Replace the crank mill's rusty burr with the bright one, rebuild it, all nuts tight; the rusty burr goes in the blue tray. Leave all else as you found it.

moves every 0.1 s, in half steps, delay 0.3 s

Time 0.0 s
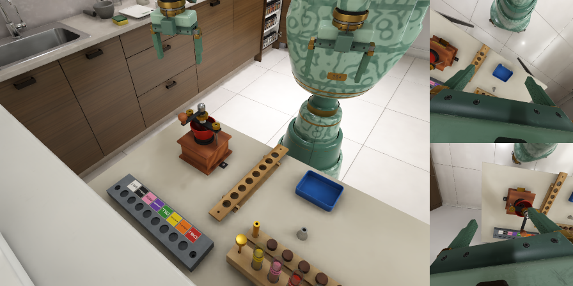C543 R468588425500600500595500468110e466550496 L568591399500600501595500469110e636533373

hold
L511500496
L529500489
R502498501 L550498481
L570498471
L584498466e585504487
L589500463e593512491
L590500461e598512497
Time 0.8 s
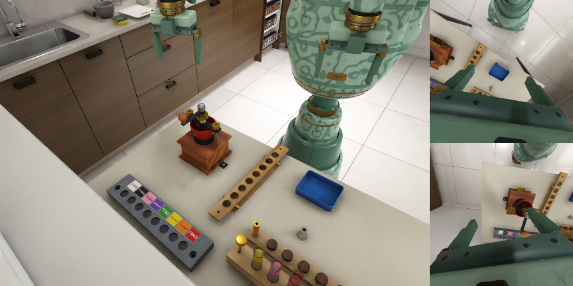C543 R468589425500600500595500468110e466550496 L576591395500600501595501469110e642533371

L592500462e599506506
L591498464e594510512
R502500501 L588500464500500497500
L577500469
L564500473
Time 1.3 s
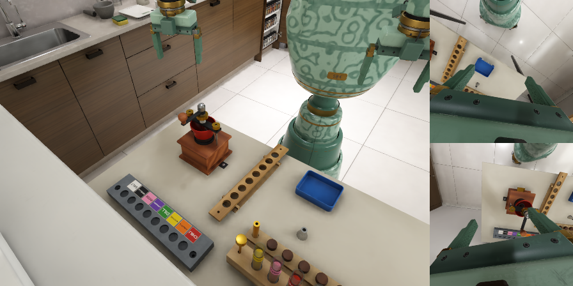C543 R468588425500600500595500468110e466549496 L600590385499600501595501469110e668535370

L549500479
L535500487
L520498493
L508500496
L501500498
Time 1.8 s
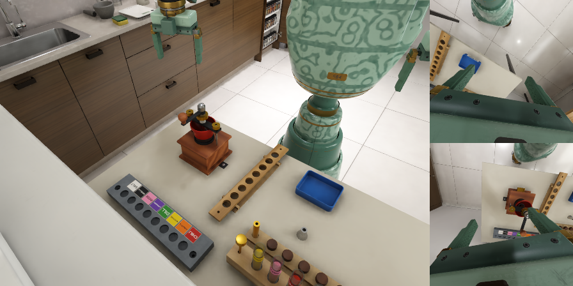C543 R468588425500600500595500468110e466550496 L618591378500600500595500469110e690538376

hold
hold
R502498501500502500500
R503498502500508500500
R508496503499518502500
R514494505500532503500
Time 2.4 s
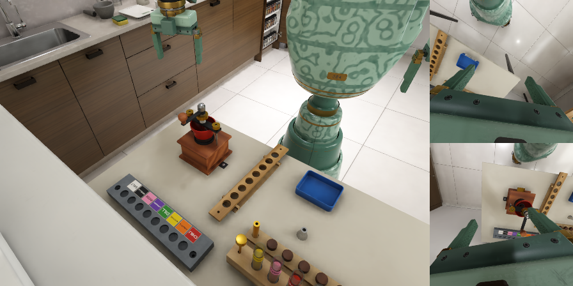C543 R468588425500600500595500468110e466550496 L619591377500600500595500469110e691538376

R518492509500544503500
R521492511499554502500e501482511 Le501500498
R523492515499562502500e501480516
R528494519498568499500e501486516
R530498520498572499500e502490517
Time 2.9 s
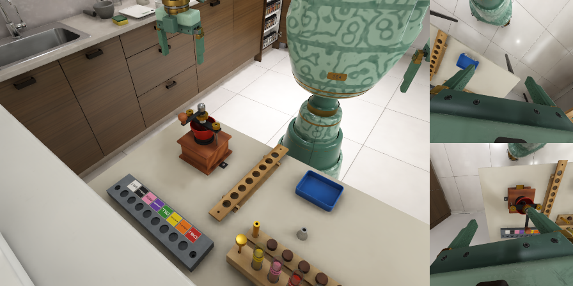C543 R471587426498600500582502443110e467548498 L619591377500600500595500469110e691538376

R530498520498572499500
R529500522500568497500
R527504521500564497500
R524504518500556497500e503500515
R522502514498544496500e503500512
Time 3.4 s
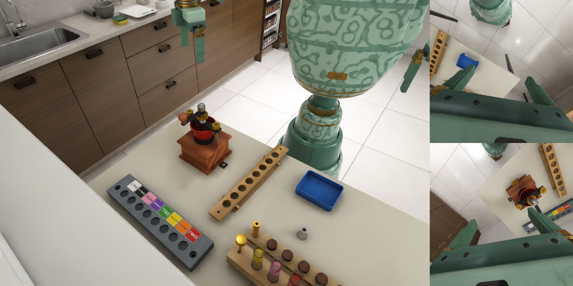C543 R478586431498600500531501405110e468544503 L619591377500600500595500469110e691538376

R515502509500530497500e501498508
R509500505500518497500e499498504
R505500504e499500502
Re500500500
hold
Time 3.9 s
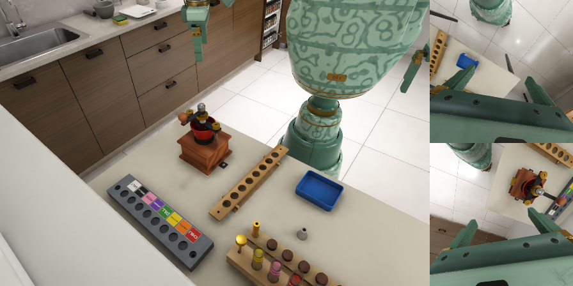C543 R484587435500600500489500401110e468544506 L619591377500600500595500469110e691538376

hold
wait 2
R500498500
R500496500
hold
hold
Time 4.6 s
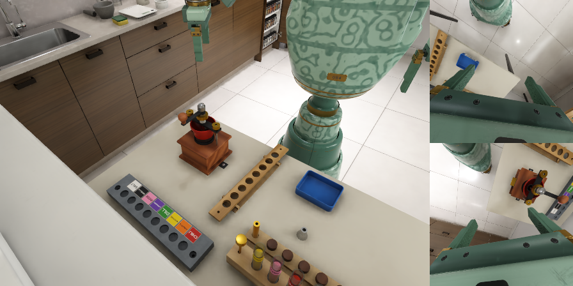C543 R484587435501600500488500401110e468544506 L619591377500600500595500469110e691538376

hold
B502499505
B507494518
B514489534
B520486546
B522485551
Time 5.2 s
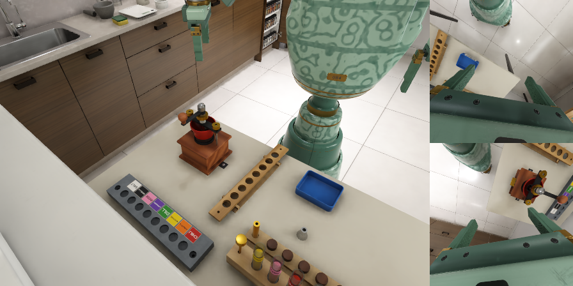C543 R484587434501600499489499401110e466544502 L620591377500600500595500470110e692538377

B520485548
B515489536
B508495518
R501498506500500500500
R502498504
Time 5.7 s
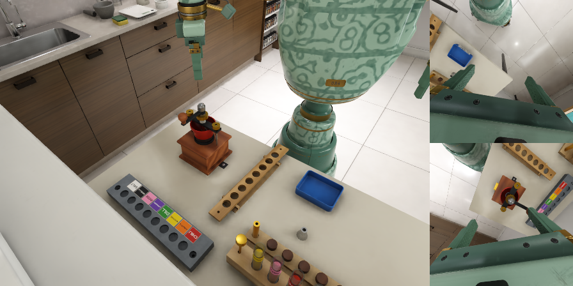C543 R483587407501600500505500400110e456544475 L625591373500600501599500485110e697538384

hold
hold
hold
hold
hold
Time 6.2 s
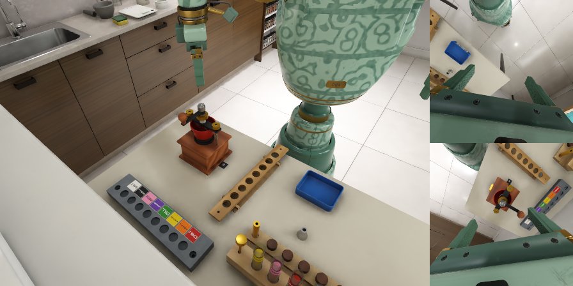C543 R483587403501600500508500400110e454544469 L627591373500600500599500488110e698538386

R500520500500500500460
R498546499500500500460
R497574498500502500460
R495588496499504502463
R497586498
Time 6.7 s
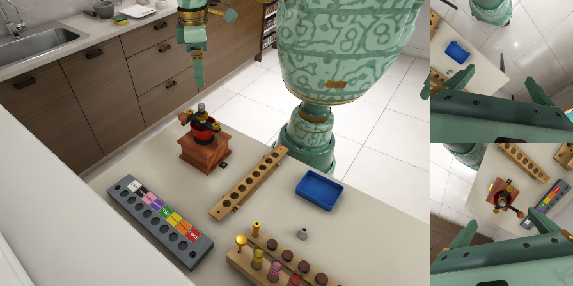C543 R483589403501600500508500400102e454544469 L627591373500600500599500488110e698538386

R500574500
R500554500
R500532500
R500516500
R502506501
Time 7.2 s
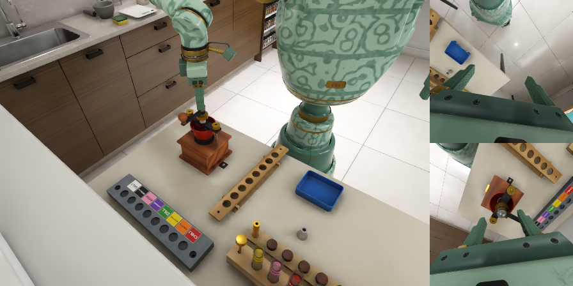C543 R482612402500600500506500400038e454546468 L627591373500600500599500488110e698538386

R502502501
hold
hold
R500498500500500500465
hold
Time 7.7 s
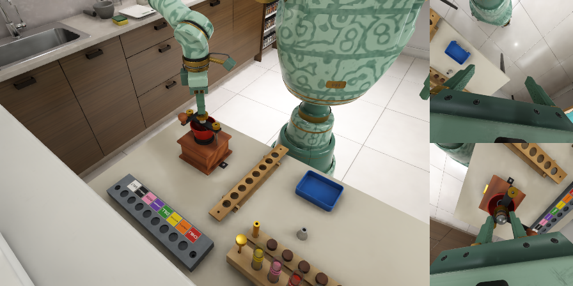C543 R482615402500600500506500400035e454547468 L627591373500600500599500488110e698538386

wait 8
R502502501
hold
hold
R502502501500454500500
R502500501500408500500
R502500501498390499500
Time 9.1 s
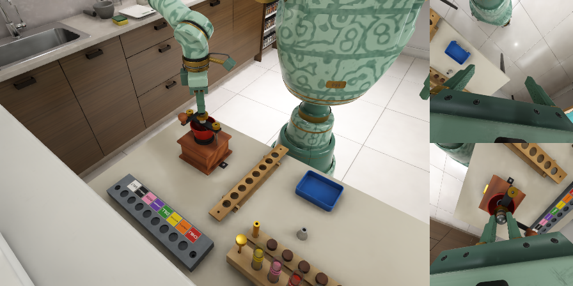C543 R482615402500600500506500400023e454547468 L627591373500600500599500488110e698538386

R502498501498390499500
R502498501500388500500
R502496501498388499500
R502496501498390499500
R502496501497388500500
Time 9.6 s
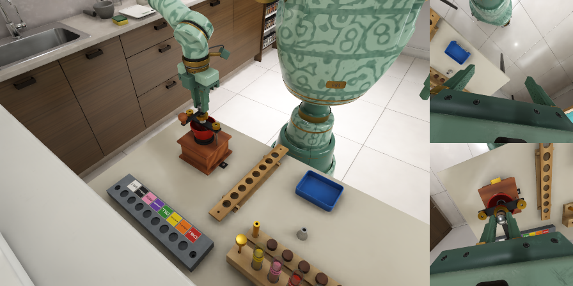C543 R482615402500600500579500439023e454547468 L627591372500600501599500488110e698538386

R502496501497390500500
R500496503500390500500
R500496503500390500500
R500496503500388500500
R500496503500390500500
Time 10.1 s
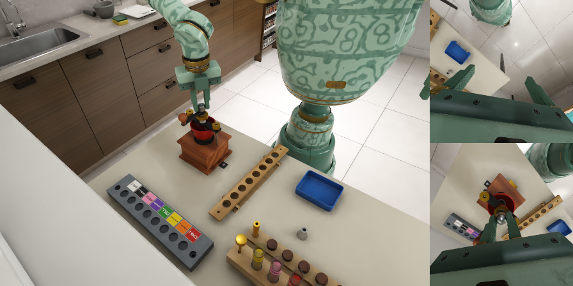C543 R482615402500600500593500538023e454547468 L627591372500600500599500488110e698538386

R500496503497388500500
R499496502497390500500
R499496502500390500500
R499496502499388502500
R500496500499388502500
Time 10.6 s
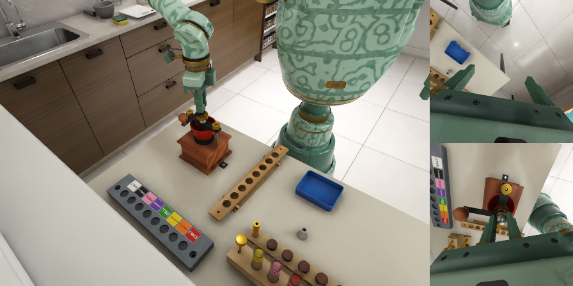C543 R482615402501600500503500600023e454546468 L627591372500600501599500488110e698538386

R500496500500390500500
R500496500498390499500
R500496500497388500500
R500496500497390500500
R500496500498390499500
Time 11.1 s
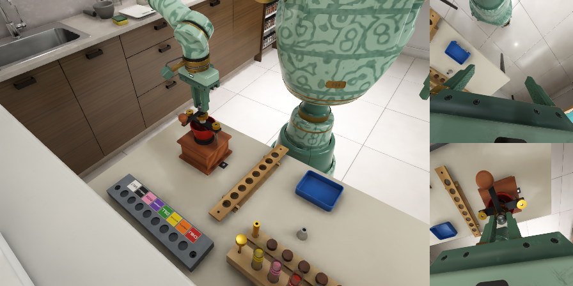C543 R482615402500600501415500553023e454547468 L627591373500600500599500488110e698538386

R500496500498398499500
R500496500498438499500
R500496500500478500500
hold
hold
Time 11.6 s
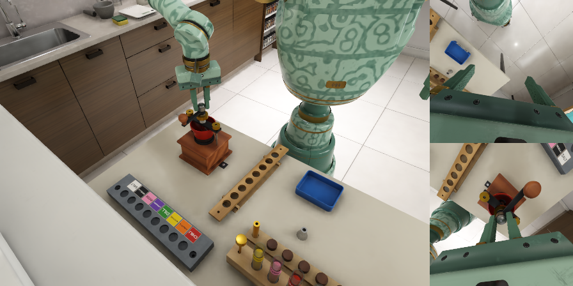C543 R482615402500600500405500469023e454547468 L627591373500600500599500488110e698538386

R502496501500500500513
hold
hold
hold
R500500500500508500500
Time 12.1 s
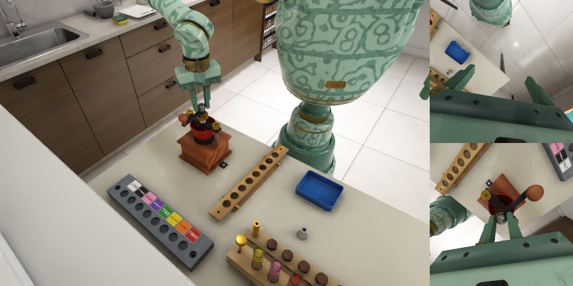C543 R482615402500600500406500465036e454546468 L627591373500600500599500488110e698538386

R500500500500546500500
R499500502500586500500
R500500503500606500500
R502500501500610500500
R500500500500610500500
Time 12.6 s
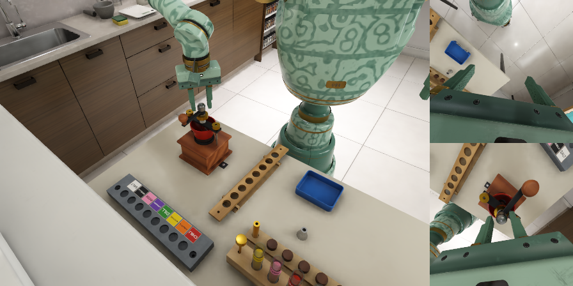C543 R482615402500600500401500488036e454546468 L627591373500600500599500488110e698538386

R500500500500610500500
R500500500500608500500
R502500501501610498500
R502500501501610498500
R500500500502612501500
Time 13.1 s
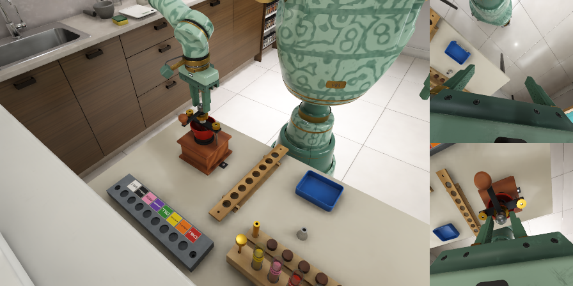C543 R482615402500600499448500585036e454546468 L627591373500600500599500488110e698538386

R500500500502608501500
R500500500500608500500
R500500500500610500500
R502500501501610498500
R502500501501610498500
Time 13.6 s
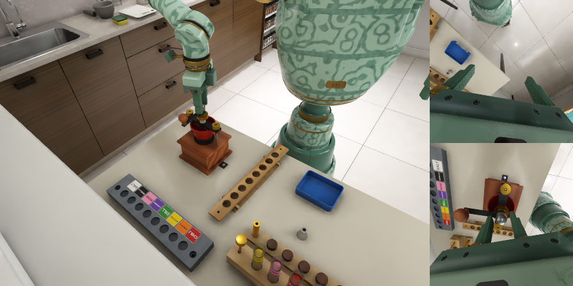C543 R482615402500600500546500589036e454546468 L627591373500600500599500488110e698538386

R499498502500610500500
R499498502500610500500
R502500501500610500500
R502502501503610500500
R500500500501608498500
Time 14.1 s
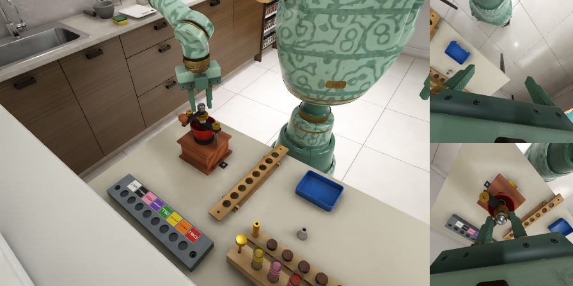C543 R482615402500600500600500505036e454546468 L627591373500600500599500488110e698538386

R500500500500610500500
R500500500500610500500
R502500501500608500500
R500500500500600500465
R500500500500564500500
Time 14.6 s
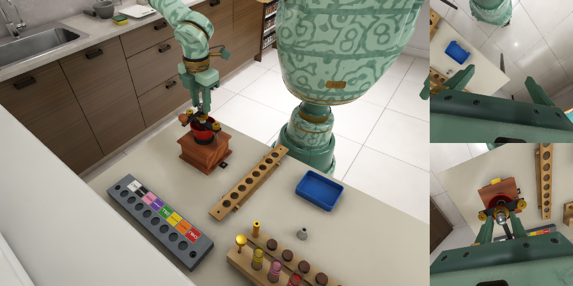C543 R482616402500600500563500423036e454546468 L627591373500600500599500488110e698538386

hold
hold
R500498503500492500500
R500498503500454500500
R500496503500412500500
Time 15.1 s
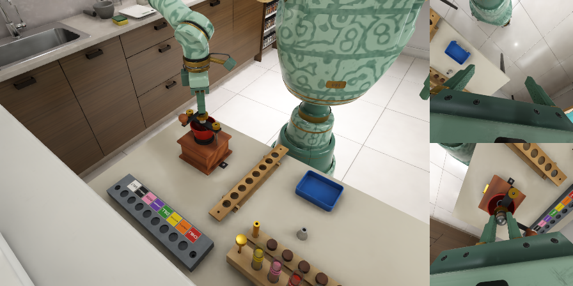C543 R483616402500600500509500400023e454546468 L627591373500600500599500488110e698538386

R499496502500394500500
R500496500500388500500
R500494500500390500500
R500494500500390500500
R502492501497390500500
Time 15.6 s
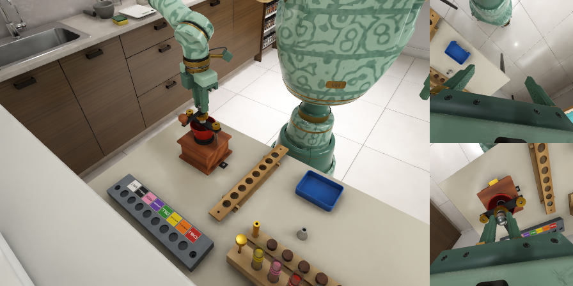C543 R482616402500600500575500434023e454546468 L627591373500600500599500488110e698538386

R502492501497390500500
R502492501500390500500
R502492501500390500500
R502492501500388500500
R502492501500390500500
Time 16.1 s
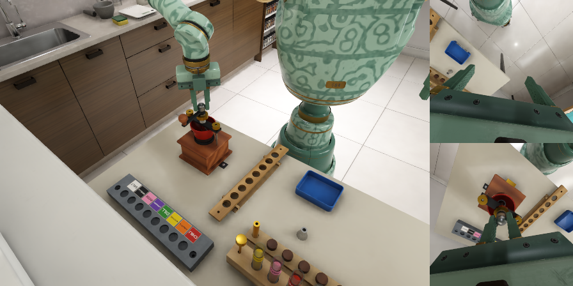C543 R482616402500600500595500531023e454546468 L627591372500600500599500488110e698538386

R502492501498390499500
R502492501498390499500
R502492501500390500500
R502492501499390502500
R502492501497388500500
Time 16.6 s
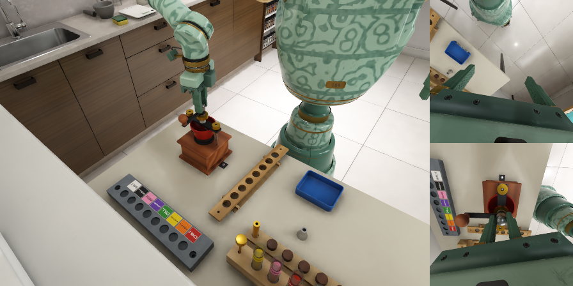C543 R482616402500600500520500598023e454546468 L627591372500600500599500488110e698538386

R502492501498390499500
R503492502500390500500
R502492501500390500500
R502492501498388499500
R500492503498390499500
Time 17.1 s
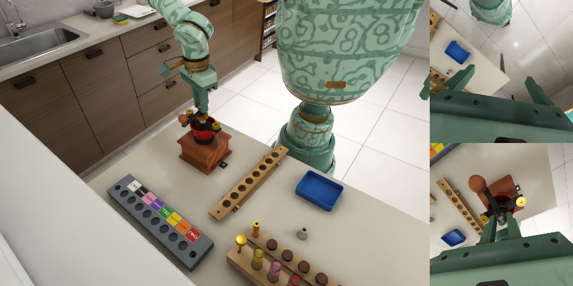C543 R482615402500600500433500574023e454546468 L627591372500600501599500488110e698538386

R500492503497388500500
R500492503499398502500
R500492503500436500500
R500492503500476500500
hold
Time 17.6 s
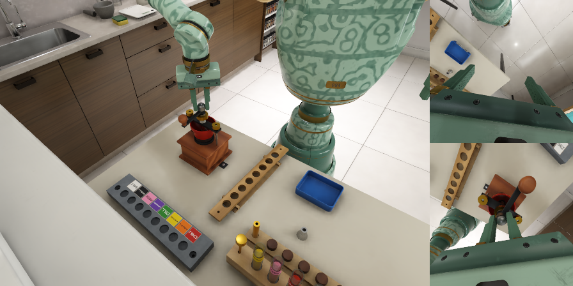C543 R482615402500600500404500472023e454546468 L627591372500600501599500488110e698538386

hold
R500492503500502500512
hold
hold
R502500501
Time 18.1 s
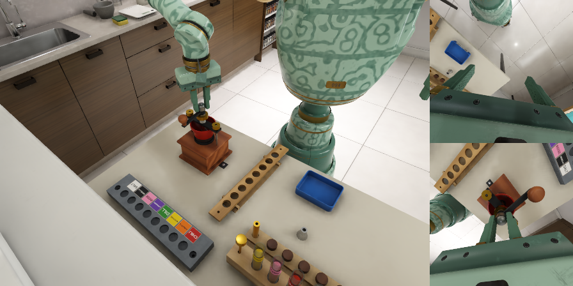C543 R482615402500600500408500462034e454546468 L627591372500600501599500488110e698538386

R500502500500506500500
R500502500500542500500
R502500501500582500500
R502498501500598500500
R500500503501602498500
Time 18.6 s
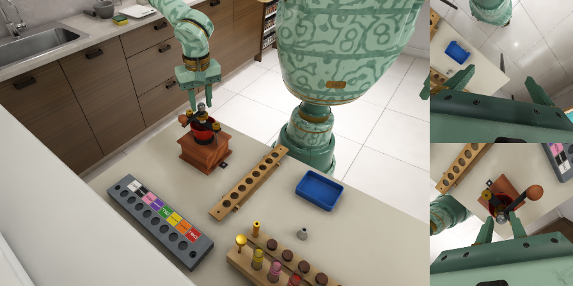C543 R482615402500600500403500475035e454545468 L627591373500600501599500488110e698538386

R499500502501604498500
R500500500502602501500
R500500500502600501500
R502500501500602500500
R502500501500604500500
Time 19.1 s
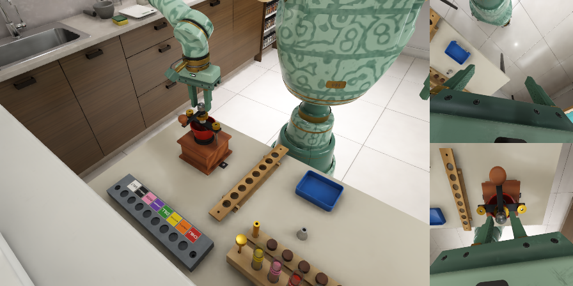C543 R482615402500600500423500564035e454545468 L627591373500600500599500488110e698538386

R500500500500604500500
R500500500500600500500
R500500500500602500500
R499500502500604500500
R499498502500602500500
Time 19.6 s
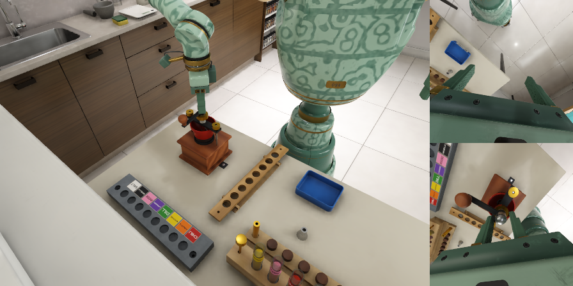C543 R483615402500600500509500600035e454545468 L627591373500600500599500488110e698538386

R502498501501600498500
R502500501501600498500
R500500500502602501500
R500500500502602501500
R502500501500604500500
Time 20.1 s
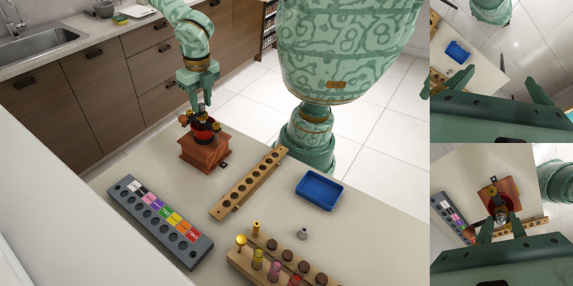C543 R483615402500600500582500557035e454545468 L627591373500600500599500488110e698538386

R502500501500604500500
R500500500500602500500
R500500500500602500500
R500500500500602500500
R502500501500602500500
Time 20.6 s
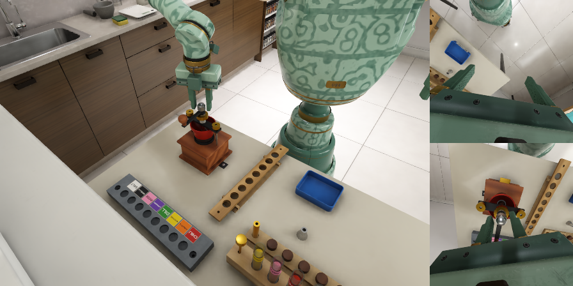C543 R482615402500600500590501456035e454546467 L627591373500600500599500488110e698538386

R502500501500604500500
R500500500500596500465
R500498500500558500500
hold
R500498503500502500500
